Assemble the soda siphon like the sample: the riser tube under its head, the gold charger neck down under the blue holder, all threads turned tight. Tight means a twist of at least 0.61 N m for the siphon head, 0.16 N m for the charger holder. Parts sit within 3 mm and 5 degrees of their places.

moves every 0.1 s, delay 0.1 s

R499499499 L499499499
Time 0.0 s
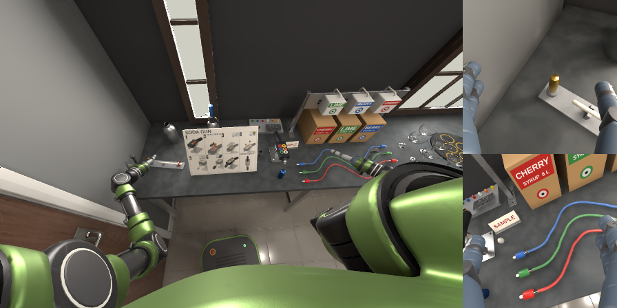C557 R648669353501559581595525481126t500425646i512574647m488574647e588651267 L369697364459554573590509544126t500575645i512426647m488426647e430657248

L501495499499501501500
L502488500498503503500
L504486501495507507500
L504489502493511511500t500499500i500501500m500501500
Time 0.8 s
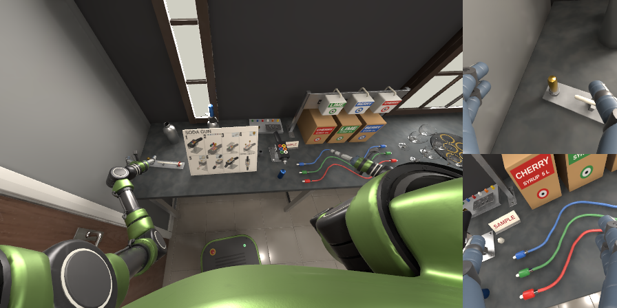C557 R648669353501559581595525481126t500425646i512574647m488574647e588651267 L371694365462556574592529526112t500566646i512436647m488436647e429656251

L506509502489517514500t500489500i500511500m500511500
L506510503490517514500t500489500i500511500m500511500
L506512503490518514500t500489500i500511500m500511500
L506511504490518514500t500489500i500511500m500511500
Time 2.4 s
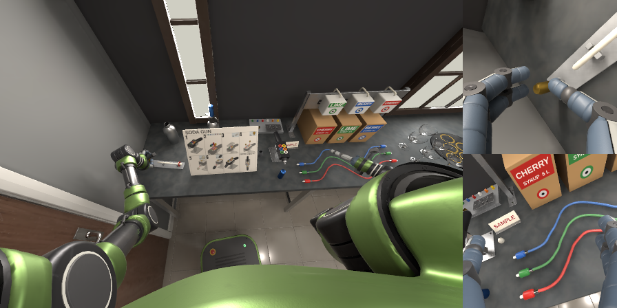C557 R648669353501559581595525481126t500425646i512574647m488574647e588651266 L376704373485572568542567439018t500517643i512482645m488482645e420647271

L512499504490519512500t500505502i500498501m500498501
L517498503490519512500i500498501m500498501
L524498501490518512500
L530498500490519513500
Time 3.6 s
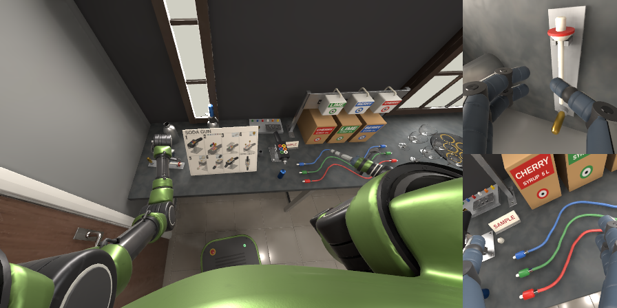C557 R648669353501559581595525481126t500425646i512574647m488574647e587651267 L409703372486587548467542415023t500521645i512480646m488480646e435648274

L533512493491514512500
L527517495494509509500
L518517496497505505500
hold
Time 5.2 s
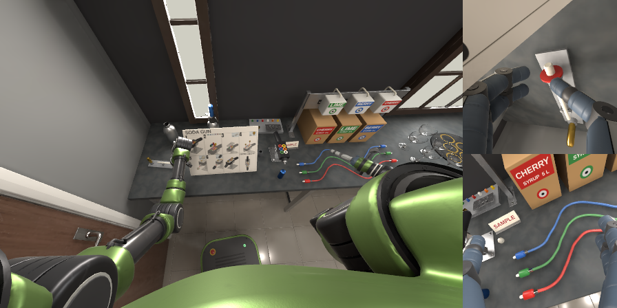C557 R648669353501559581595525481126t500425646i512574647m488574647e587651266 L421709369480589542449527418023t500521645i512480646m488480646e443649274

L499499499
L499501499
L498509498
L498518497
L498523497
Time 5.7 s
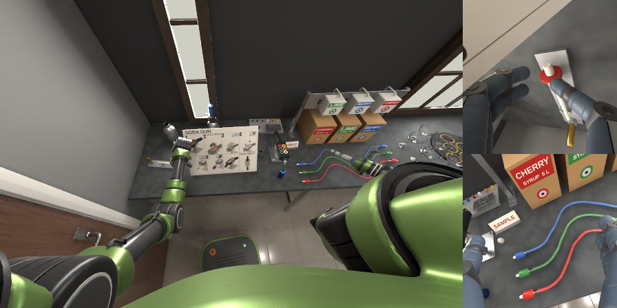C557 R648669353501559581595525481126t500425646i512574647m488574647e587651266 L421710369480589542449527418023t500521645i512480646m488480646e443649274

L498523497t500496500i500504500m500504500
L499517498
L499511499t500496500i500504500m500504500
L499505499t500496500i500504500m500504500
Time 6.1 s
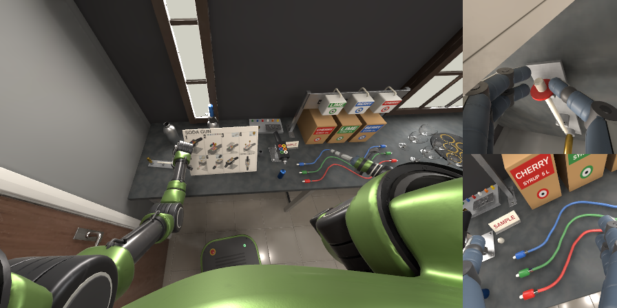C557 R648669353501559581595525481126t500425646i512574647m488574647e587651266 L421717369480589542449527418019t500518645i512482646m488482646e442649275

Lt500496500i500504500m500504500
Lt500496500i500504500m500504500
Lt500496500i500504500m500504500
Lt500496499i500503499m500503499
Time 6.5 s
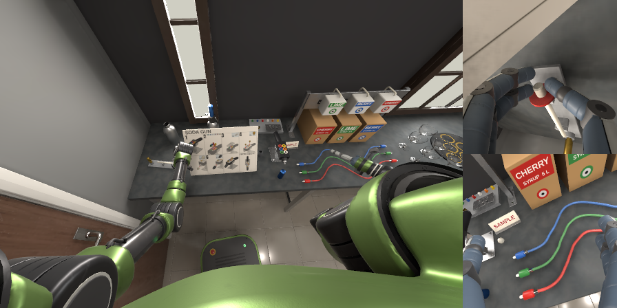C557 R648669353501559581595525481126t500425646i512574647m488574647e587651266 L421719369480589542449527418010t500514645i512487646m488487646e442648275

Lt500488494i500509496m500509496
Lt500482490i500514494m500516493
Lt500485492i500511495m500514494
L500495499t500488495i500506498m500516494
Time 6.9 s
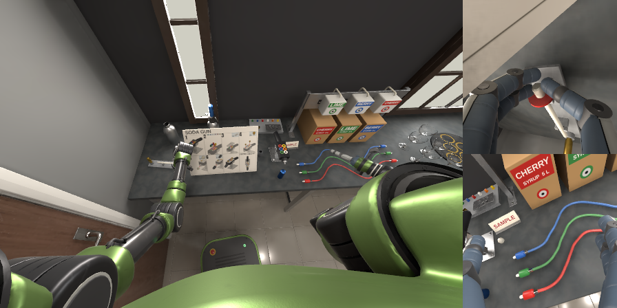C557 R648669353501559581595525481126t500425646i512574647m488574647e587651266 L421719369480589542449527418001t500509643i512495643m488487646e442648275

L500487499t500491496i500502499
L497478499501499499500t500491497i500501500
L493470500501498499500
L488468501503495496500t500491497
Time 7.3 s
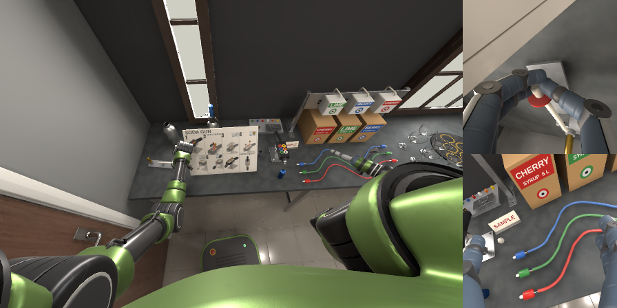C557 R648669353501559581595525481126t500425646i512574647m488574647e587651266 L421716369480589542449527418000t500508643i512498642m488486647e442649274

L485470502507491493500
L481475502510486490500
L479478503512484488500m500517493
L475479503512484487500
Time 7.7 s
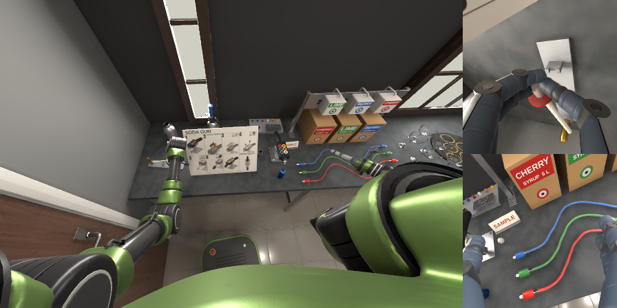C557 R648669353501559581595525481126t500425646i512574647m488574647e587651266 L417706370482587546458535416000t500508644i512498643m488486647e440650273

L473480504512484487500
L469480504513484487500
L466480505513484488500
L465480506513484488500
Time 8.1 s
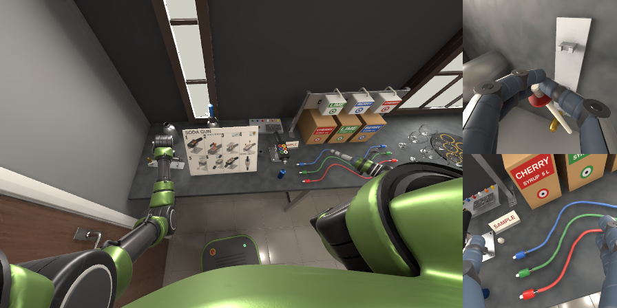C557 R648669353501559581595525481126t500425646i512574647m488574647e587651266 L409700372485583554480551416000t500508644i512498643m488487647e436650271

L466479505513484488500
L470478504514484488500
L475476502514484488500
L483474500514484488500
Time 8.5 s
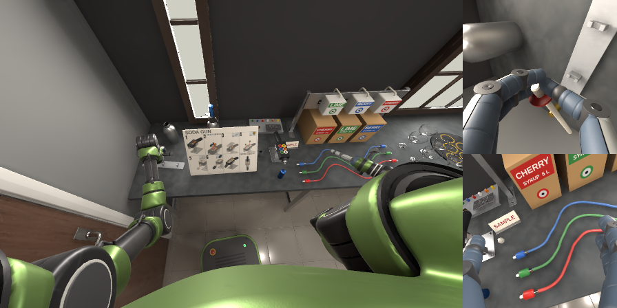C557 R648669353501559581595525481126t500425646i512574647m488574647e588651266 L398693374486576563502564423000t500508644i512498643m488487647e431650270

L491471498514484488500
L500469495514485488500
L509467493515485488500
L517465490515485487500
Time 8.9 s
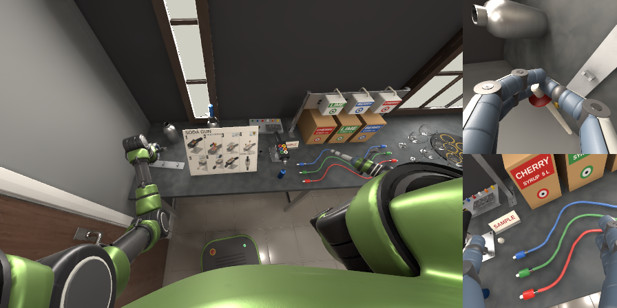C557 R648669353501559581595525481126t500425646i512574647m488574647e588651266 L394684374483568572525573437000t500508644i512498643m488487647e430651266

L525463488515485487500
L534460486515486487500
L541459484514486488500t500492497m500518492
L547457482515486488500
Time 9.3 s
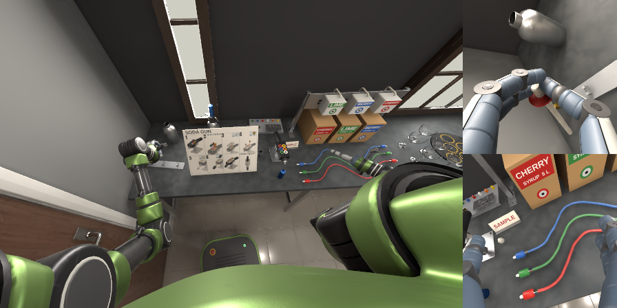C557 R648669353501559581595525481126t500425646i512574647m488574647e588651267 L401672371479558579545577455000t500508644i512498643m488487647e433655258

L550457481515486488500
L550458481515486487500
L548459481515487487500
L544460482515487487500
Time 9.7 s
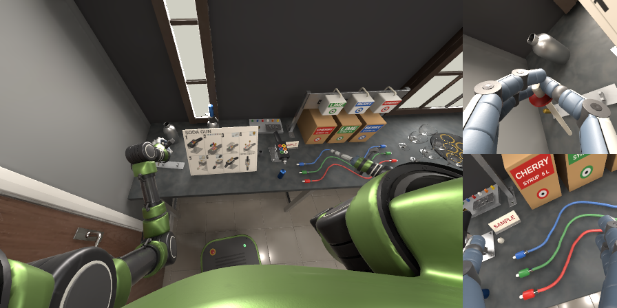C557 R648669353501559581595525481126t500425646i512574647m488574647e587651267 L417658366473547584561576477000t500509644i512498643m488487647e439657249

L539462483515487487500
L535464484515487487500
L530465484516487486500
L526467485516487486500
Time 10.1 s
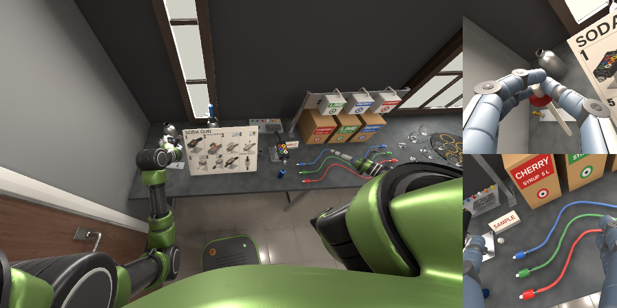C557 R648669353501559581595525481126t500425646i512574647m488574647e587651267 L431645360466538586573568499000t500509644i512498643m488487647e442659241

L522469486516487486500
L517471488516488487500
L513474488515488487500
L508479491513490489500
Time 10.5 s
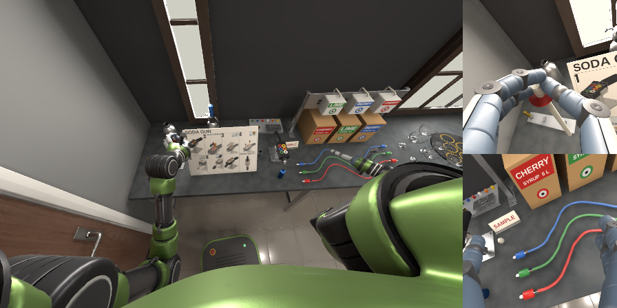C557 R648669353501559581595525481126t500425646i512574647m488574647e587651267 L438634356458529586581554522000t500509644i512498643m488487647e443659234

L504487494
hold
hold
hold
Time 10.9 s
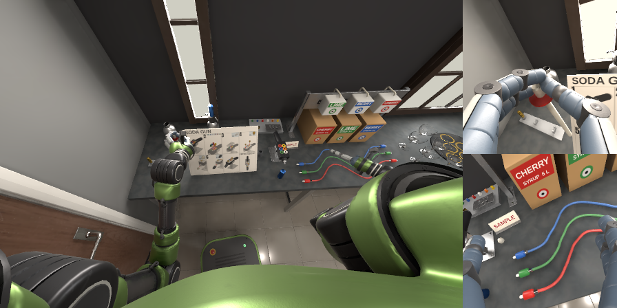C557 R648669353501559581595525481126t500425646i512574647m488574647e587651267 L441629354453524585584543534000t500509644i512498643m488487647e443659232

hold
hold
hold
L498500498
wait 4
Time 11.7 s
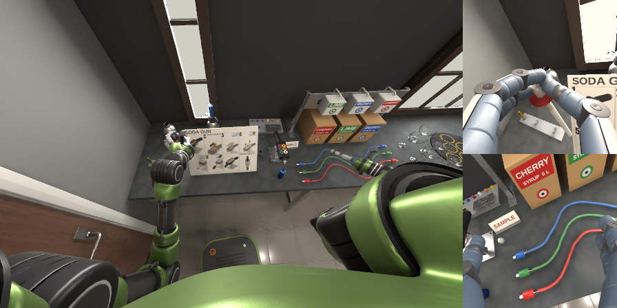C557 R648669353501559581595525481126t500425646i512574647m488574647e587651267 L440629354453523585584543534000t500509644i512498643m488487647e443659231

B503502499
B509506498
B519512496
B529518495
B539523493
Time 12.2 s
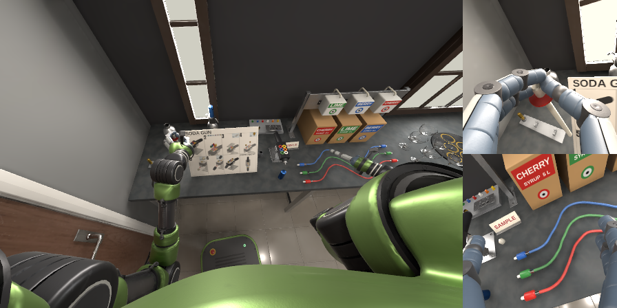C557 R647669354500559581595525481126t500425646i512574647m488574647e586651269 L440628355453523585583543535000t500509644i512498643m488487647e442659233

B546528492
Lt500492497m500518491 B552532490
B556535489
L500500499 B559536488
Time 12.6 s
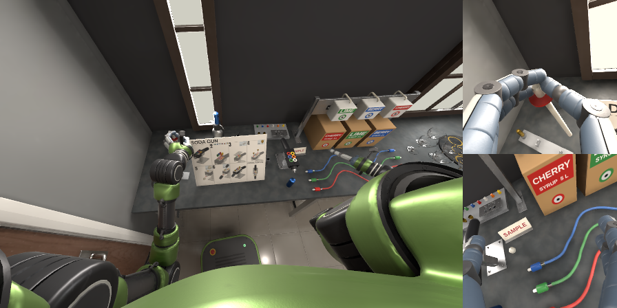C557 R647669353500559581595525481126t500425646i512574647m488574647e587651267 L440629354453523585584543534000t500509644i512498643m488487647e443659231

B560536488
B559535489
B556534490
B552532490
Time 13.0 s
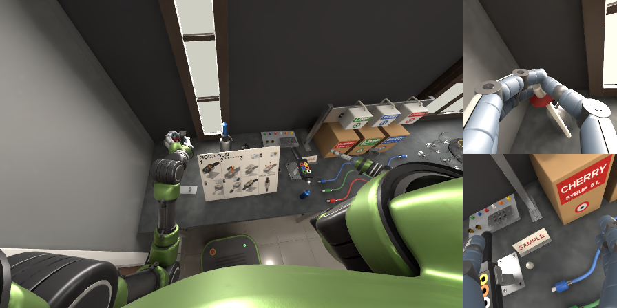C557 R648669353501559581595525481126t500425646i512574647m488574647e588651267 L441629354453523585584543534000t500510645i512499642m488488646e444659231

B546528491
B539523492
B530518494
B521513496
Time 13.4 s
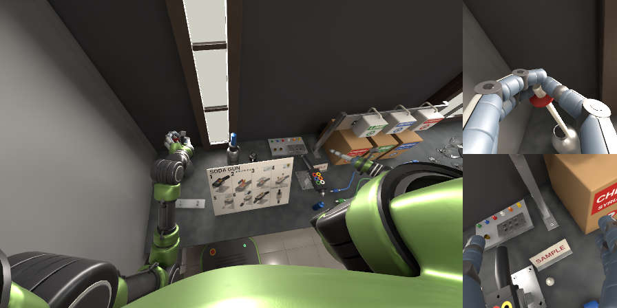C557 R649669352501559581595524481126t500425646i512574647m488574647e589651265 L441629353453524585584543534000t500510645i512499642m488488646e444659230

B511507498
hold
hold
hold
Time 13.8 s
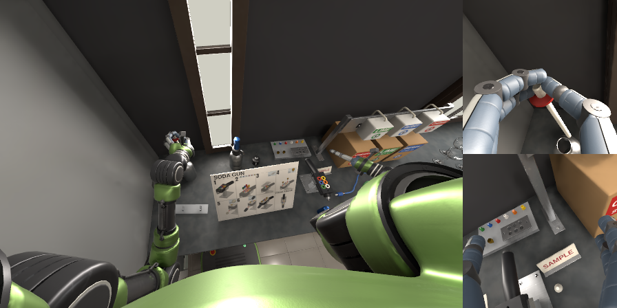C557 R648669352501559581595524481126t500425646i512574647m488574647e588651265 L441629353453524585584543534000t500510645i512499642m488488646e444659229

hold
hold
hold
hold
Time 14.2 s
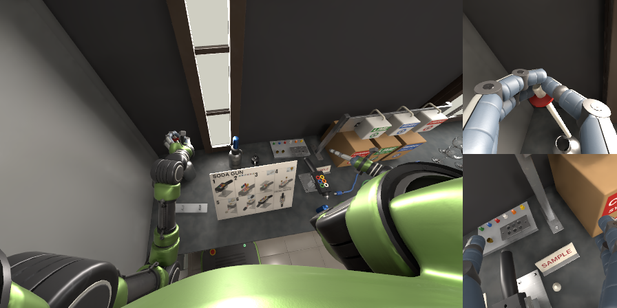C557 R648669354500559581595525481126t500425646i512574647m488574647e587651267 L440629354453523585584543534000t500510645i512499642m488488646e443659232

hold
hold
L496510496500498502500
R499499499 L493521496500497504500
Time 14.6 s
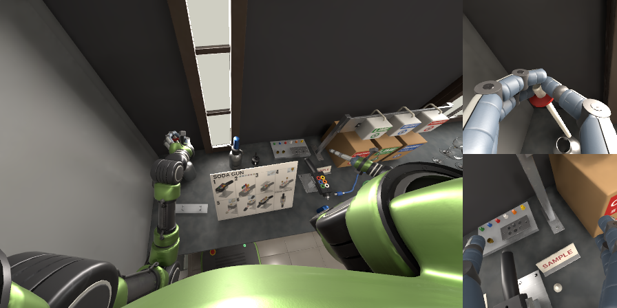C557 R648669353501559581595525481126t500425646i512574647m488574647e587651267 L441629354453523585584543534000t500510645i512499642m488488646e443659231

L490531495500496506500
L490533495500496506500
L492532495
L495530496501498502500
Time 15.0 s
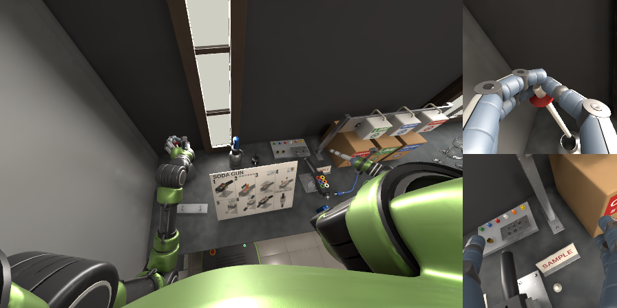C557 R648670353501559581595525481126t500425646i512574647m488574647e587651267 L438637353449521583580547537000t500510645i512499642m488488646e442659225

L498534497
L499539498
L499546499500500500500
L499549499
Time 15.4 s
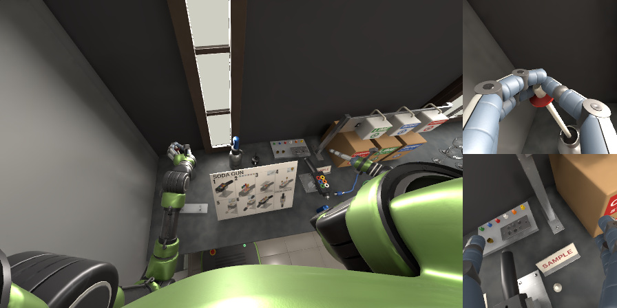C557 R648670353501559581595525481126t500425646i512574647m488574647e587651267 L437648353447519582578549539000t500510645i512499642m488488646e441658219

L499551498
L499550498
L499545498
L499538498
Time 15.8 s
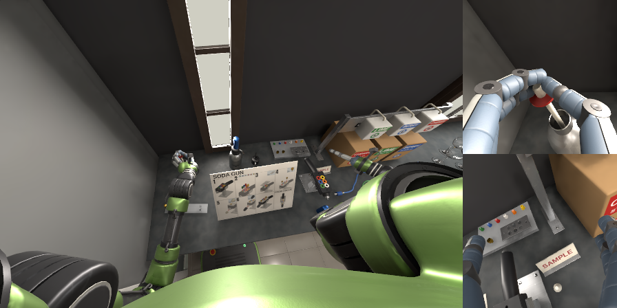C557 R648669353501559581595525481126t500425646i512574647m488574647e587651267 L437665353447519582578549539000t500510645i512499642m488488646e441658215

L499529498
L499521498
L499516499
L499512499
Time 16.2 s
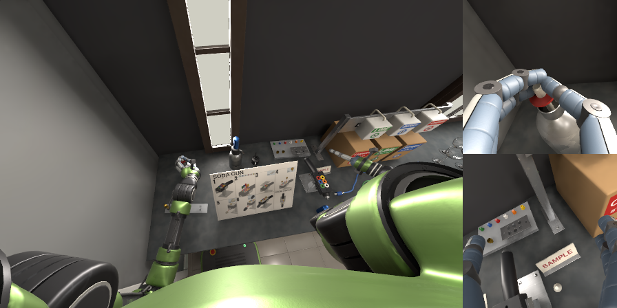C557 R648670353501559581595525481126t500425646i512574647m488574647e587651267 L437676353447519582578549539000t500510645i512499642m488488646e441657214

L499509499
hold
hold
hold
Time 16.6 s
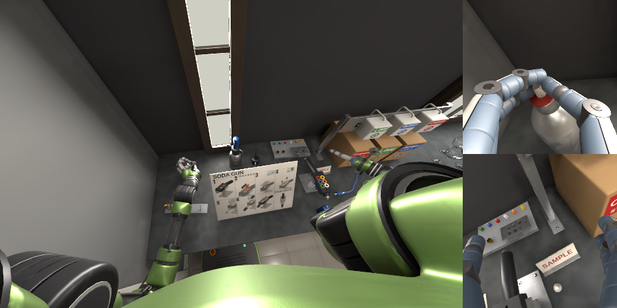C557 R648670353501559581595525481126t500425646i512574647m488574647e587651267 L437679353447519583578549539000t500510645i512499642m488488646e441658214

hold
hold
hold
hold
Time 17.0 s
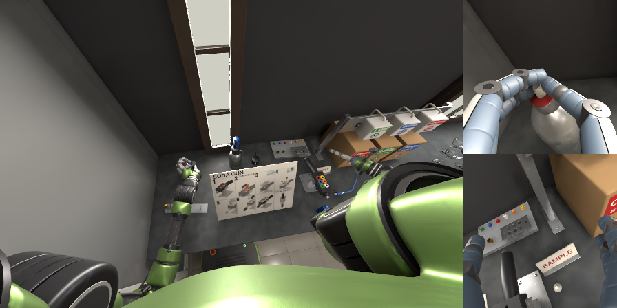C557 R648670353501559581595525481126t500425646i512574647m488574647e587651267 L437679353447519583578549539000t500510645i512499642m488488646e441658214

hold
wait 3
L499500498499500502500t500492497m500513495
L499500498498501503500t500497499m500505498
L499500498498501503500t500501500i500499500m500499500
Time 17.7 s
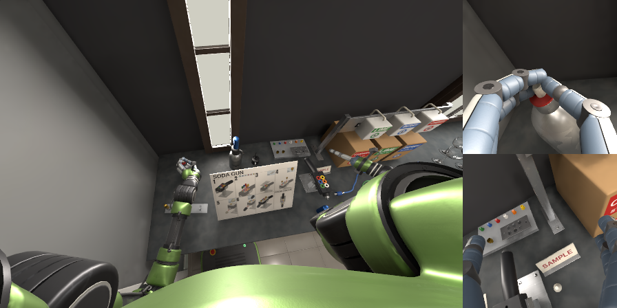C557 R648670353501559581595525481126t500425646i512574647m488574647e587651267 L437679353447519582578550539000t500510645i512499642m488488646e441658214

Lt500502500i500498500m500498500
L499500499t500504500i500496501m500497500
L499499499t500505500i500495501m500497500
L500498498t500514500i500485502m500489499
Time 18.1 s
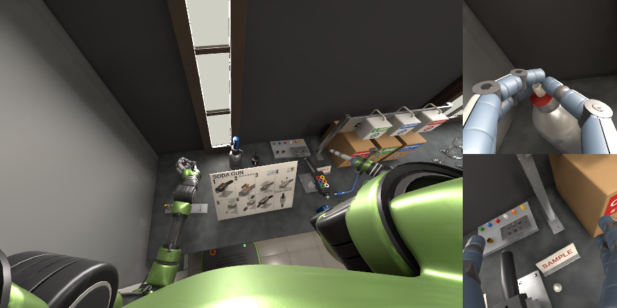C557 R648670353501559581595525481126t500425646i512574647m488574647e587651267 L437679353447519583577552537004t500512645i512496643m488485647e441658214

L500496498t500516500i500483503m500490500
L501491497t500516500i500485503m500494500
L501486496t500510500i500491502
L501487496t500501500i500495501
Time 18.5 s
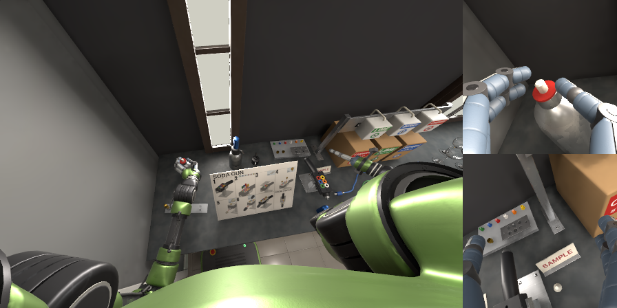C557 R648669353501559581595525481126t500425646i512574647m488574647e587651267 L437677352447519583577552537033t500528645i512480646m488476646e441657214

Lt500496500
hold
hold
Li500499500
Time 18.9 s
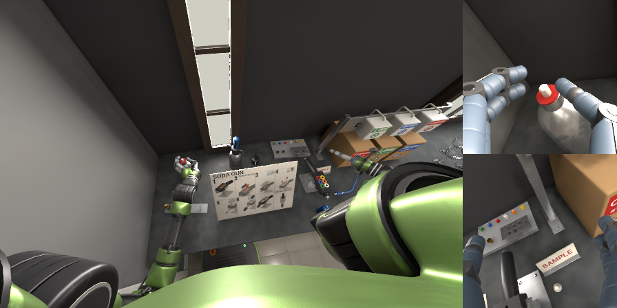C557 R648669353501559581595525481126t500425646i512574647m488574647e587651267 L438675352447519583577552537032t500526645i512477646m488476646e440657214

hold
R499497499 L499497499
R499490499e500492500 L499491499e500492501
R499481499e500483500 L499482499e500483501
R499471499e501475500 L499472499e500475501
R499467498e501472500 L499468499e500473501
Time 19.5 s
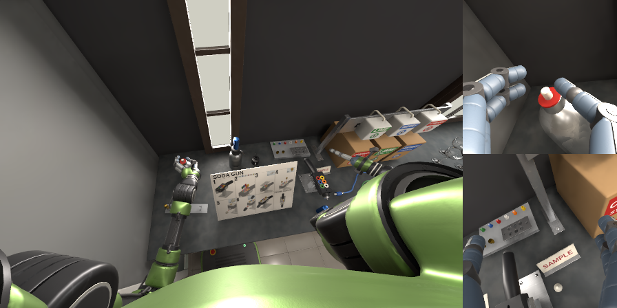C557 R648669353501559581595525481126t500425646i512574647m488574647e587651267 L438674352447519583577552537032t500526645i512476646m488476646e440657214

R499468498e501472500 L499468499e500473501
R499470498e501472500 L499470499e500473501
R499471499e501472500 L499471499e500473501
R499474499e500472500 L499475499e500473500
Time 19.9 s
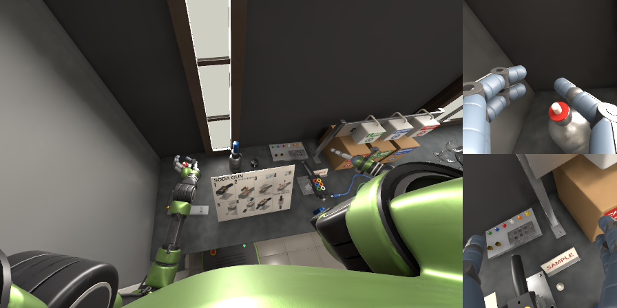C557 R648668353501559581595525481126t500425646i512574647m488574647e587651267 L438673352447519583577552537032t500526645i512476646m488476646e441657214

R499482499e500476500 L499483499e500476500
hold
hold
hold
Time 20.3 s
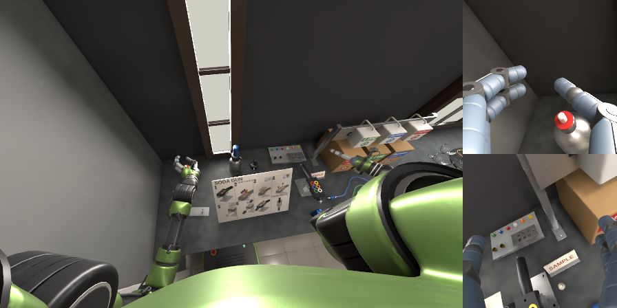C557 R648669353501559581595525481126t500425646i512574647m488574647e587651267 L438675352447519583577552537032t500526645i512476646m488476646e441657214

hold
R487504502498497498500t500505500i500495500m500495500 L498508507498504499500t500506500i500494500m500494500
R473510506497494496500t500512500i500488500m500488500 L498518515497509498500t500514500i500485500m500485500
R456518511494491494500 L498529517497514495500t500522500i500478500m500478500
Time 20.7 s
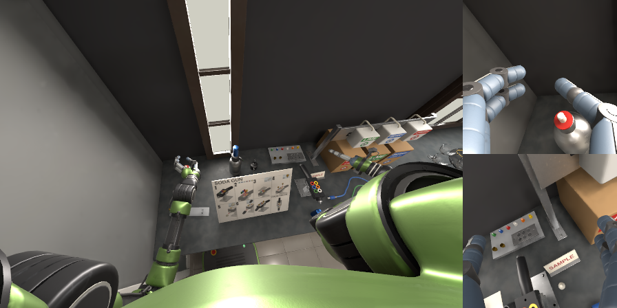C557 R646670354500560580596524482126t500428646i512571647m488571647e587651267 L437677353449520583578552535037t500528645i512474647m488474646e441657214

R446523515493489492500t500511499i500489499m500489499 L499535510498517492500t500526500i500474500m500474500
R441526516491488491500t500511499i500489499m500489499 L502537492501518489500t500527500i500472500m500472500
R439527516491487490500t500511500i500489500m500489500 L505537475504517486500t500521501i500478500m500476500
R439527517490487490500t500512500i500488500m500488500 L508539461507514484500t500515500i500484499
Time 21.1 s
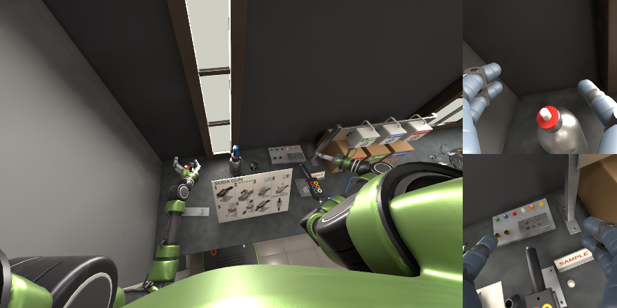C557 R629678359496566575599514493095t500443645i512556646m488556646e579653267 L439688355467526591587545519098t500558646i512443647m488443647e443658216

R439527517489487490500t500502500i500498500m500498500 L509541455509511482500
R440528519488487490500t500509500i500493500m500493500 L508546456511505481500
R440529520487488489500t500503500i500497500m500497500 L506551461511500480500i500499500
R440529521486488489500t500505500i500495500m500495500 L503555469510494481500
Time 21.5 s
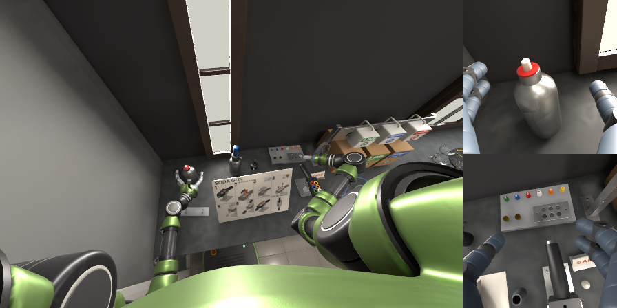C557 R610688366494576565600502506079t500452645i512548647m488548647e572655269 L442702343483522596596525511119t500569646i512432646m488433647e447656208

R439529521484489489500t500507500i500494500m500494500 L500556477508489482500
R439528519484490490500t500518498i500486499m500486499 L497553487504485485500
R438528516484492491500t500505500i500496500m500496500 L495547497500483488500
R437528512484493493500t500496500i500502500m500502500 L494538506497486492500
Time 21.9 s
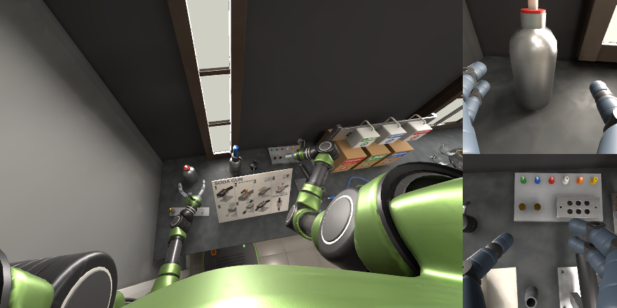C557 R590698372497587550598493519057t500464645i512538646m488538646e567655272 L443720336476518595597504524119t500569646i512432647m488433647e446656209

R436527510484495494500 L494530510497491496500
R436525508484496495500 L495518509
R435525506484497496500 L497509505
R435526504484499497500
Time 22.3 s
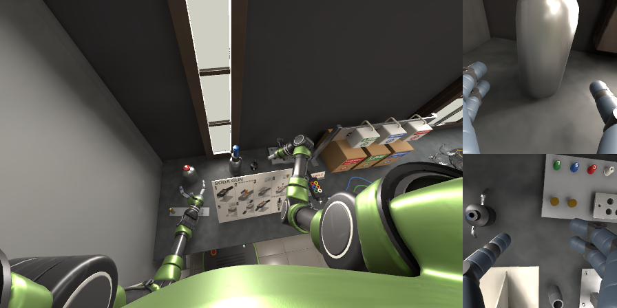C557 R570708375501595533596490526068t500457645i512542646m488542646e562654278 L441730338467522592594500534119t500569646i512432647m488433647e444658218

R437528503483500499500
R443530502480501501500
R452531503480502503500
R465530502484502503500
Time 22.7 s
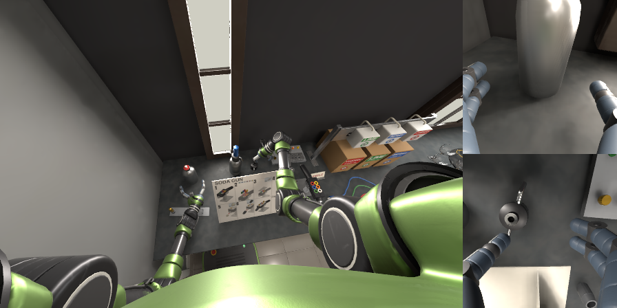C557 R550718377502599512596494528069t500456645i512542646m488542646e557651287 L441730339467522592594500534119t500569646i512432647m488433647e444658219

R477527500490502502500
R488518499495501501500
hold
R499502498
